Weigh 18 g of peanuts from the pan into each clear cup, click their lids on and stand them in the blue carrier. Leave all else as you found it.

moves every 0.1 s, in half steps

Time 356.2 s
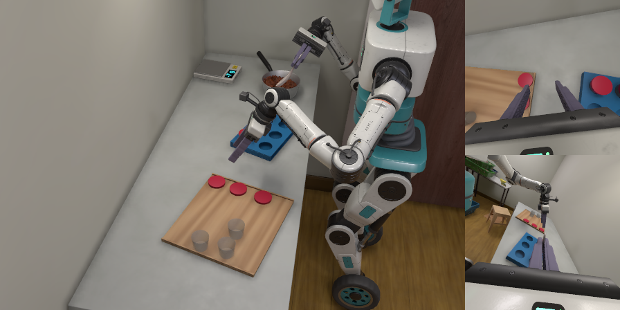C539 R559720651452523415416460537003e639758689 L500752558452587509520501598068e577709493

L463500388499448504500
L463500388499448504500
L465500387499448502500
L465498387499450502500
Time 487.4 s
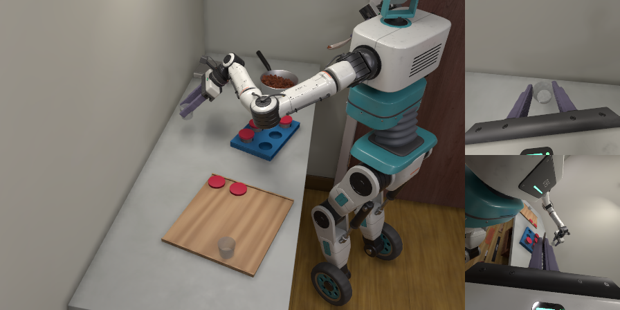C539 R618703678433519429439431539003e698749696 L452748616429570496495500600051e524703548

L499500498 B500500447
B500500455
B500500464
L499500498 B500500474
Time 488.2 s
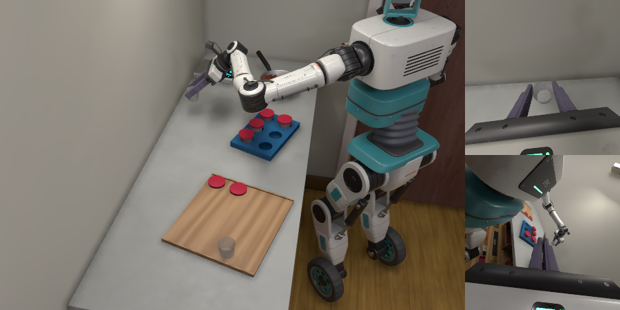C539 R631703682422519441446431549003e712749686 L456748649430571509513499599051e515702568

hold
L502500499500498500500
hold
L501500502
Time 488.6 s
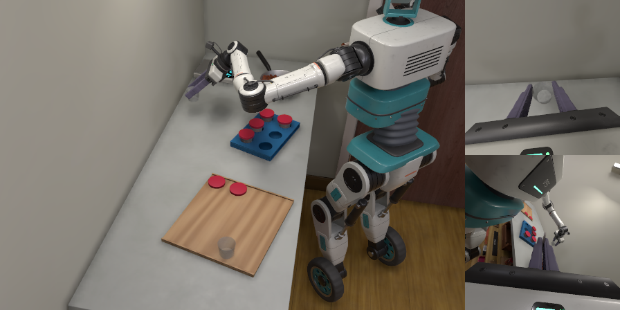C539 R631703682422519441446431549003e712749686 L456748648430571509512499599051e515702568

hold
hold
hold
L504500513500504500500
L509500531500510500500
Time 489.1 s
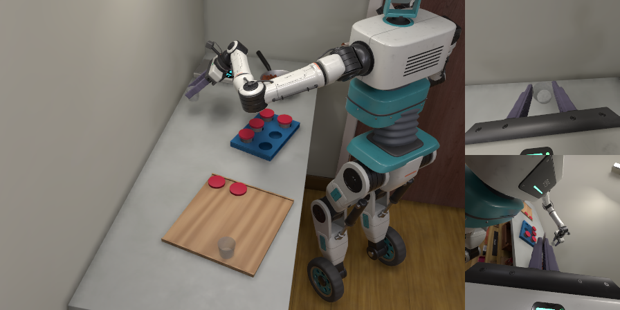C539 R631703682422519441446431549003e712749686 L457748649430571509512499599051e515703569

L516502554500518500500
L522502577500526500500
L528500596500532500500
L532502603500536500500
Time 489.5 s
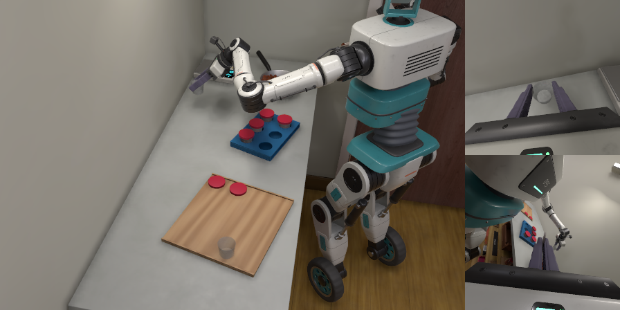C539 R631703682422519441446431549003e712749686 L461748666433571522531500595051e515707576

L533502605500538500500
L535502604500536500500
L535502604501536502500
L535502604502536501500
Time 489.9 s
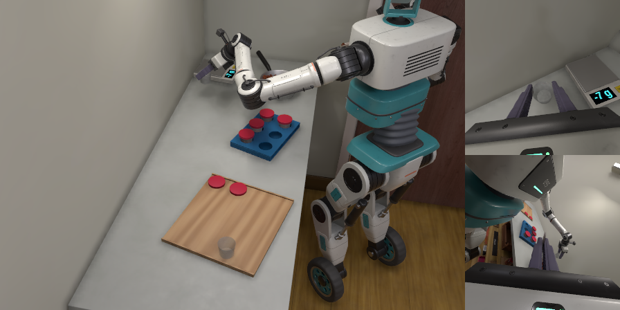C539 R631703682421519441446431549003e712749686 L469749689441571539556500583051e516712588

L535502604502536499500
L535502604500536500500
L537502604500538500500
L536502602500536500500
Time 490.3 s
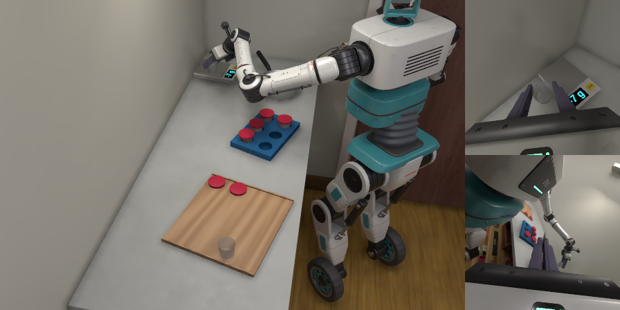C539 R631703682421519441446431549003e712749686 L475750709453571552574500567051e518713602

L535504598500534500500
L533510590502532499500
L521530556502522499500
L509548522
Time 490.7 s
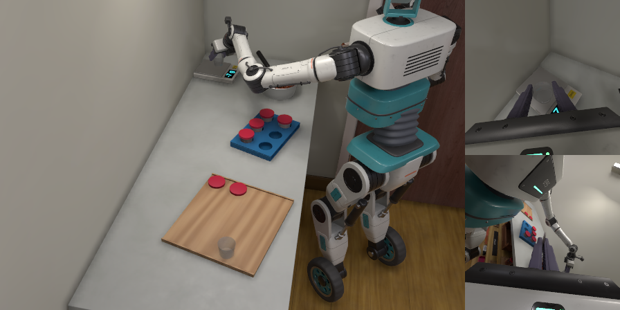C539 R631703682421519441446431549003e712749686 L483753731468571563589500546051e522713616

L501546504500502500500
L500530500
L499514498
hold
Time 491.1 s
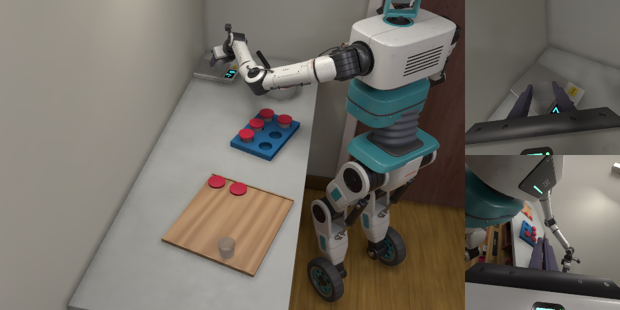C539 R631703682422519441446431549003e712749686 L483760731468571563589500545051e523716616

hold
hold
L500500500500500500516
hold
hold
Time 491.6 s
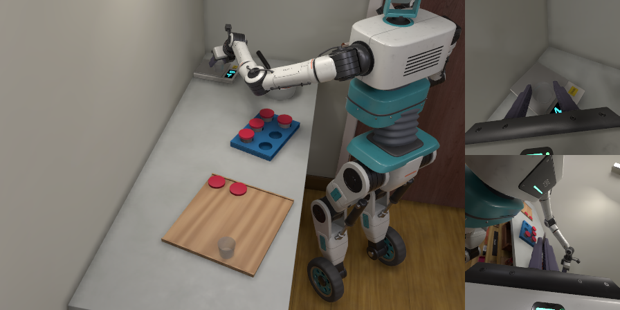C539 R631703682422519441446431549003e712749686 L483760731468571563589500545066e523716616

hold
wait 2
L500496500
L500486500
L501470496
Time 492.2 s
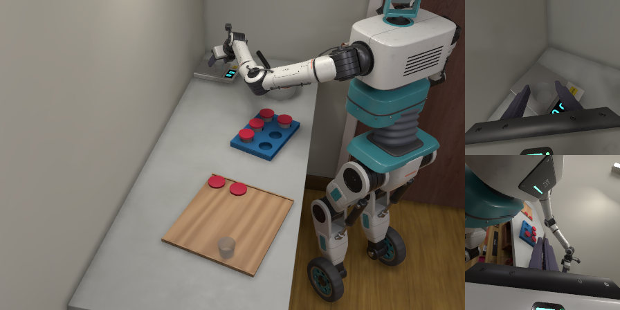C539 R631703682422519441446431549003e712749686 L483759731468571563589500545067e523715616

L505456488
L515454473
L528462452
L536478437500498500500
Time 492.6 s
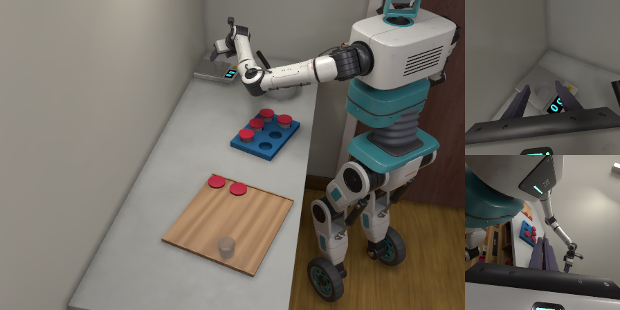C539 R631703682422519441446431549003e712749686 L487749725468571563589500545067e519713609

L535492436
L530500447
L521502465
L511502482
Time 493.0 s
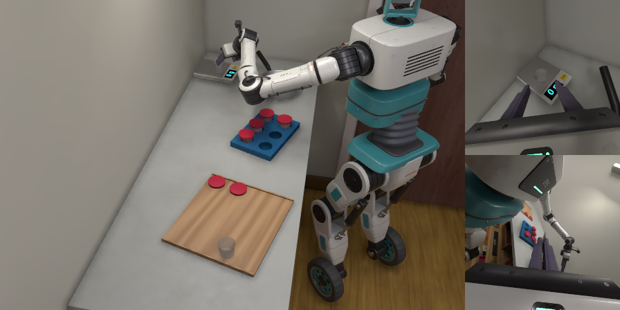C539 R631703682422519441446431549003e712749686 L493748714467570563589500546067e517714597

hold
hold
L500500500
hold
B500500503
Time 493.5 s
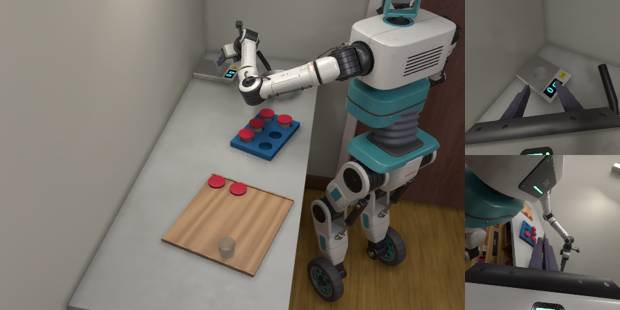C539 R631703682422519441446431549003e712749686 L494748713468571563589500546067e517714596

B500500512
B500500525
L498500499 B500500538
R498500499 L497500497 B500500549
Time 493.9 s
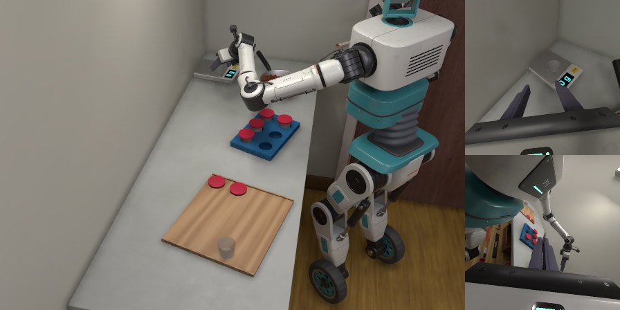C539 R624703680427519434442431544003e706749691 L485748699462571560584500553067e518714587

B500500558
L499502498 B500500565
B500500571
L499500498500498500500 B500500574
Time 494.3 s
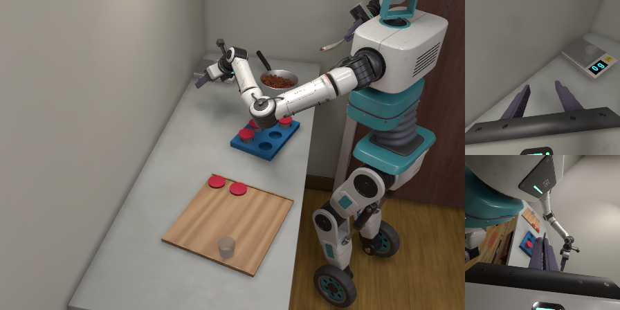C539 R610703674442519421434431531003e689749701 L469748663451571550572500570067e525714562

B500500575
B500500573
B500500568
L501500502 B500500561
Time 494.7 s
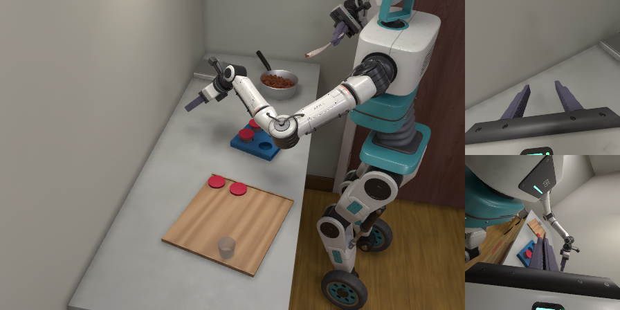C539 R596703665461519410429431516003e667749708 L462748623441571538554500584067e538714536

B500500553
L501500502 B500500543
L501500502 B500500531
B500500518
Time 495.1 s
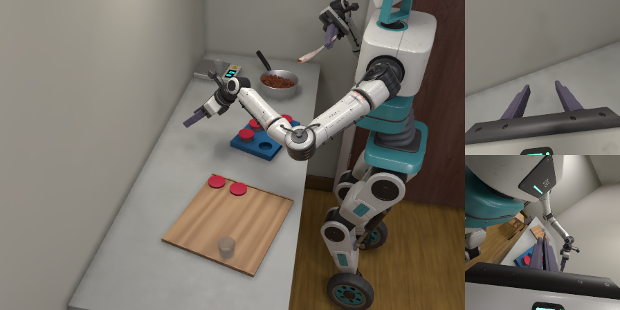C539 R590703658472519406428431507003e653749710 L461748602437571531544500590067e549714522

R501500502 L501500504
L499500504500502500500
R501500502
hold
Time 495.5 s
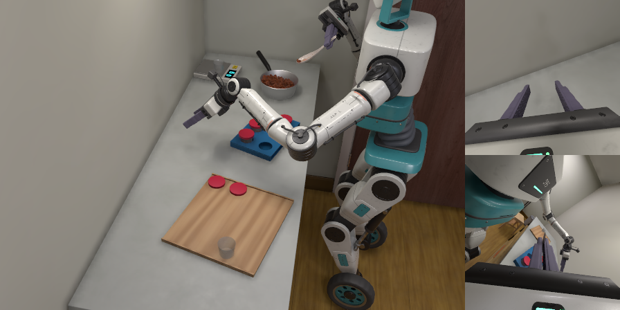C539 R590703658472519406428431507003e653749710 L461748602437571531544500590067e549714522

hold
R495504504499504498500 L500500500
R488508508498508494500
R477516515495516491500
R466524520494524487500
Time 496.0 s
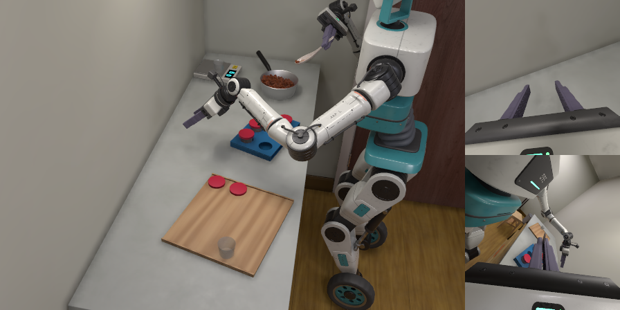C539 R588704660468519407426433511003e655750709 L461748601437571531544500590067e549714522

R454530528492530481500
R444536537492536479500e524510483
R438540545491538478500e520510482
R436540546491538476500
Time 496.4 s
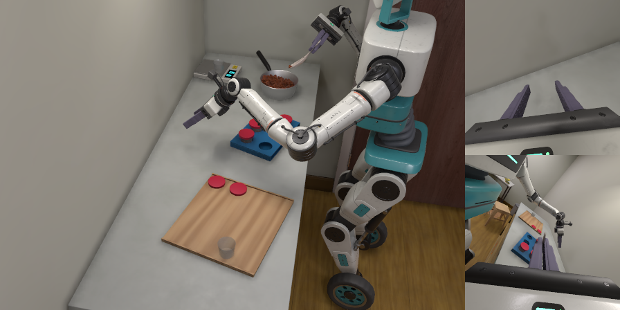C539 R575712668447520417423448537003e660752706 L461749602437571531544500590067e549714522

R440538543489536476500
R445536541486534475500
R459526531479530471500
R471518521473524466500e499502496
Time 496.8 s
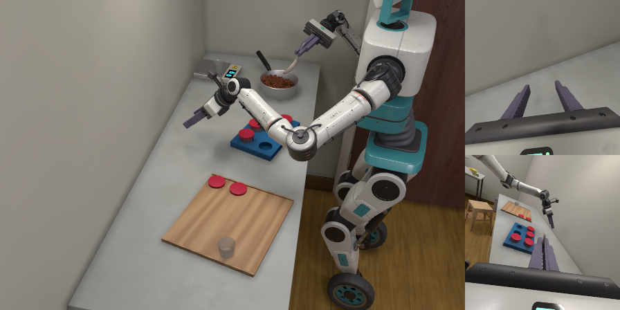C539 R563720676433523430427469560003e663753704 L461748602437571531544500590067e549714522

R478516517472520467500e495502497
R484520515473516470500e499502496
R489536512481512478500
R493552506490508488500
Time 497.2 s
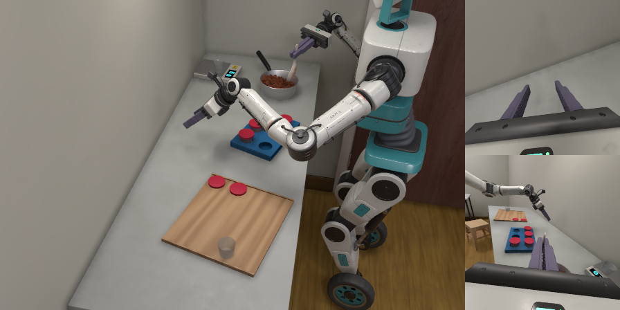C539 R560725679429526434431498573003e663753703 L461749602437571531544500590067e549714522

R497558503494504495500
R499556502499500498500
R499542502505500503500
R500528500509500508500
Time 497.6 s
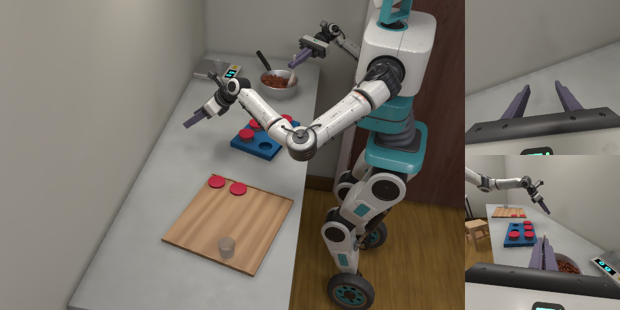C539 R559736680429526435432499574003e667755698 L461748602437571531544500590067e549714522

R503520497517500514500
R503512497523500520500
R503510497525500522500e517506472
R503512497528500523500
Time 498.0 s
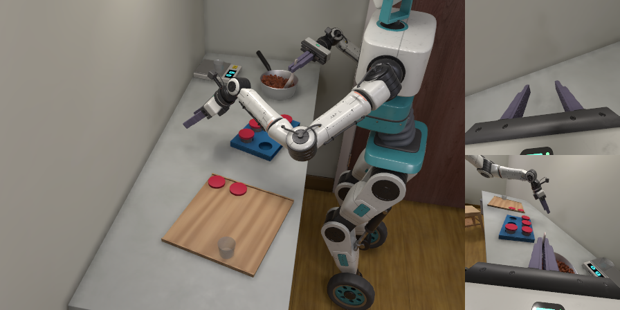C539 R560740679425525439434479572003e671756693 L461748602437571531544500590067e549714522

R502514499526500524500
R499516502523500520500
R491512511517500516500
R482508518512500511500
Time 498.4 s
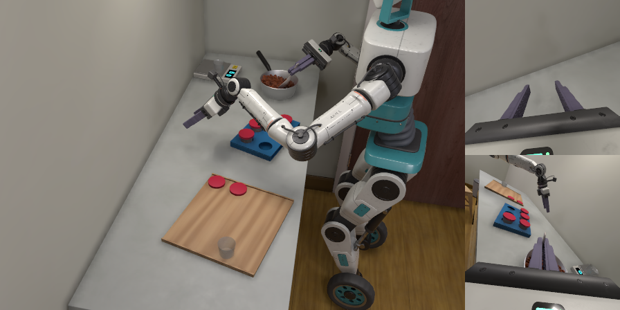C539 R559743680422524443438458567003e674757689 L461748601437571531544500590067e549714522

R479504521509500508500
R480506523509500508500
R484506517511500509500
R492510509514500511500
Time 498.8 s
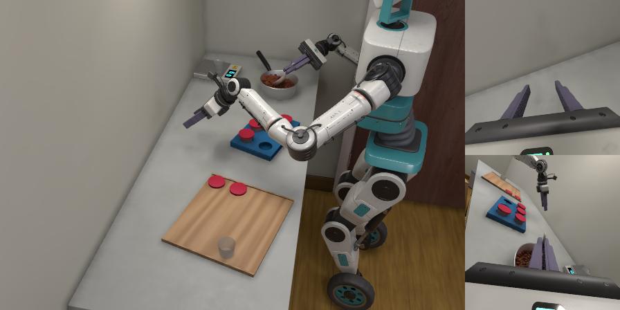C539 R555744685420522444442448563003e671757691 L461749601437571531544500590067e549714522

R505514494518500518500
R516518485523500522500
R516508485520502519500
R511494486515500514500
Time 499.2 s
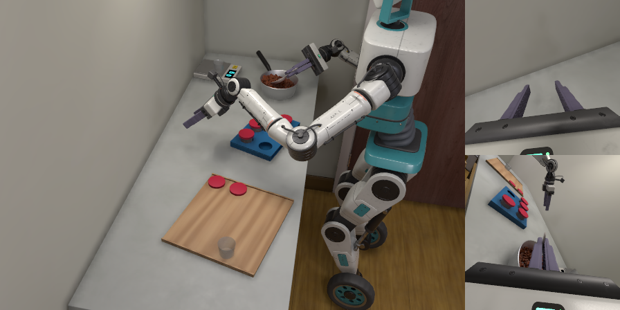C539 R557747683417519447449433555003e676758684 L461748602437571531544500590067e549714522

R506470492509500508500e503502495
R505454494506500505500e495502506
R507464490511500509500e503500497
R513488482520500517500e520498475
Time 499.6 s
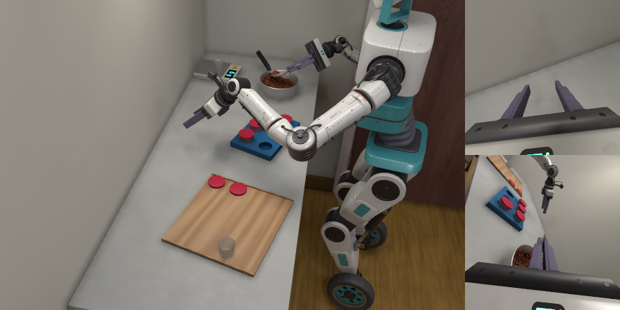C539 R558740681416517449455425548003e677758684 L461748602437571531544500590067e549714522

R517512474529500527500e533498449
R517526472535498536500
R514534475538498537500
R511534480537500533500
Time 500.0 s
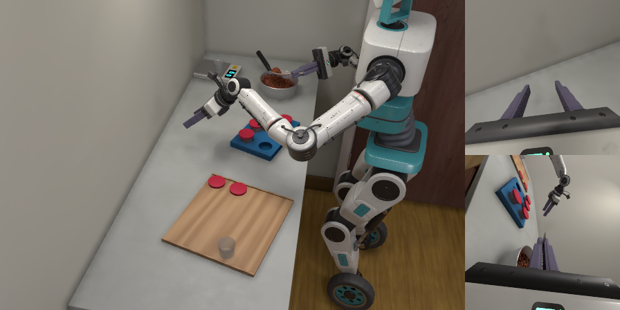C539 R562744675413509452475407527003e684757672 L461748601437571531544500590067e549714522

R506528486531500528500
R502522491525500522500
R501516496519500515500
R501510498511500509500
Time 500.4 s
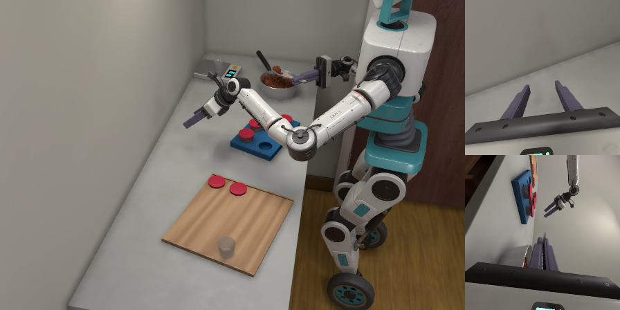C539 R563749673412503453492401508003e686756665 L461748602437571531544500590067e549714522

hold
hold
hold
hold
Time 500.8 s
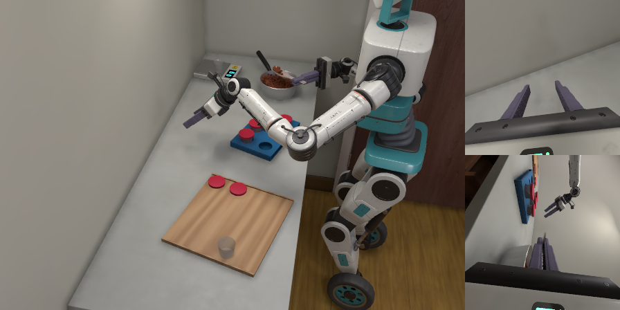C539 R563750673412502453494400507003e686756665 L461748601437571531544500590067e549714522

hold
hold
L501494502500504500500
R500500500501500502500 L501488502502508501500
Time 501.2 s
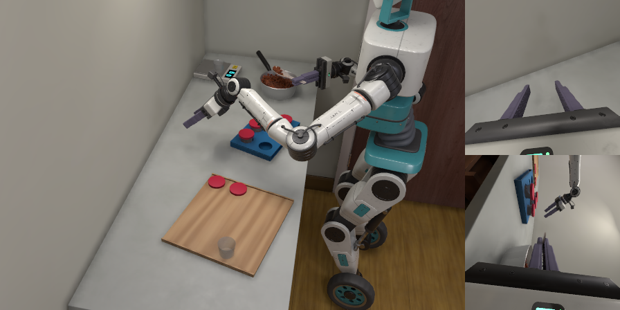C539 R563750673412502453494400507003e686756665 L462748602437571532546500589067e549714522

L501478502503514503500
L501468504504520505500
L502458506504526507500
L502456508506528507500
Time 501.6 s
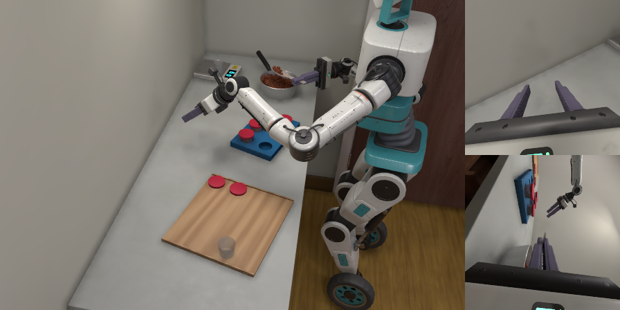C539 R563750673412502453495400507003e686756665 L462743602439568541555500583067e550711518

L502458506506526507500
L501462504504524507500
L501474502503516503500
L502486501502510501500
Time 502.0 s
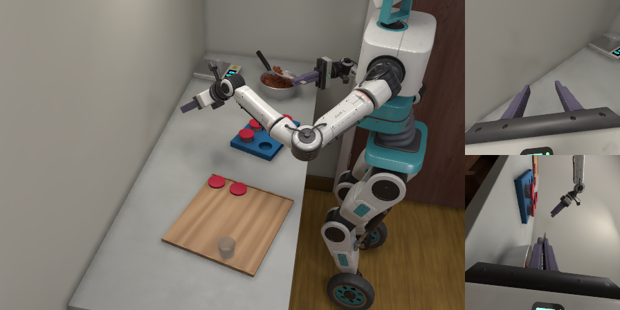C539 R563750673412502453494400507003e686756665 L462733603446563555571500571067e551708515

L502494501
hold
hold
hold
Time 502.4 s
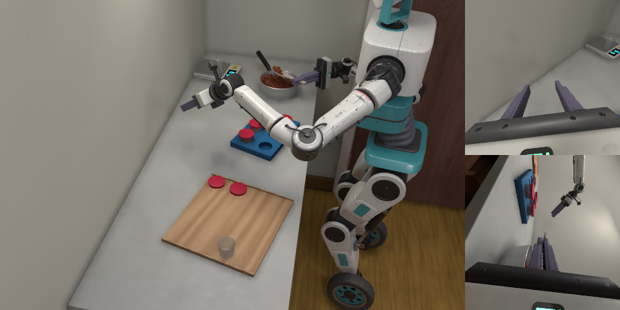C539 R563750673412502453494400507003e686756665 L462733604446563556572500569067e551708515

R490494503499502498500
R481488506
R464478511497502497500
R449468517492506494500
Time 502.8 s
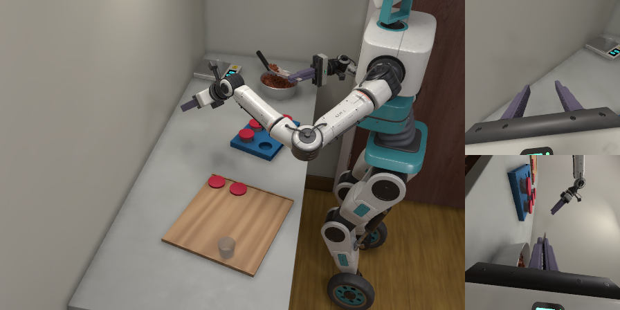C539 R557747674411503455492401509003e683758667 L462733604446563556572500569067e551708515

R433458522490508495500e436518525
R422454525490508493500e420516527
R414458527489508491500e411512530
R413464530489510491500
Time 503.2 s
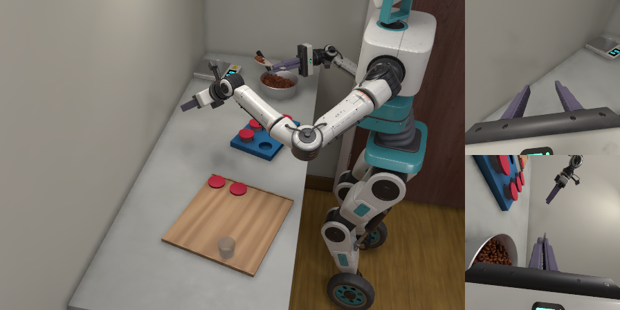C539 R539737680409505460487402518003e666761674 L462733604446563556572500569067e551708515

R411476530490510493500
R410488533490510493500
R410500533489510491500
R411506532489512491500
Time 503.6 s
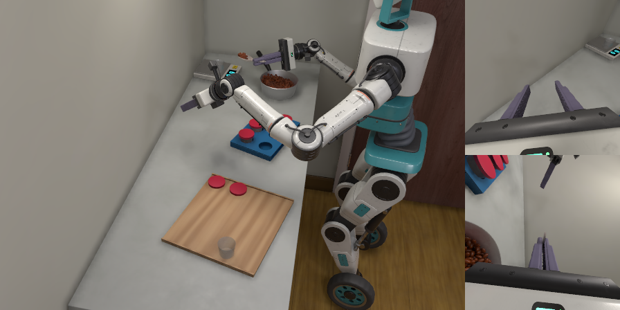C539 R519735687406507465483405527003e647760679 L462733604446563556572500569067e551708515

R411510530489512491500
R411512532489510491500
R414510533487508491500
R420508532485508490500e426470505
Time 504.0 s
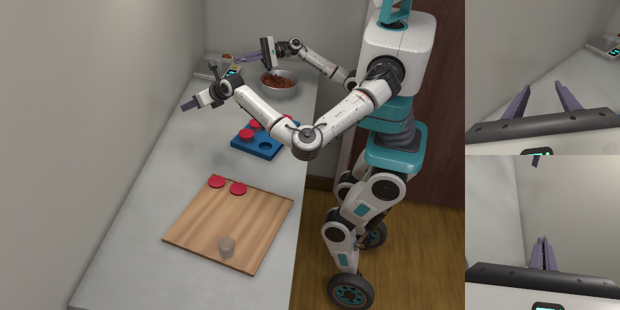C539 R500736694405510471479410537003e630755682 L462733604446563556572500569067e551708515

R441500528477508484500
R464492525467504478500
R477488530462502478500
R484486530462500478500
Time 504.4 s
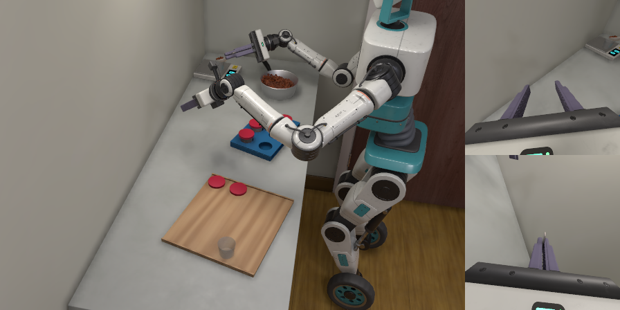C539 R492734700406517470467426559003e618748685 L462733604446563556572500569067e551708515

R485482527462500478500
R485478527465500479500
R485478527468502482500
R485478527470502484500
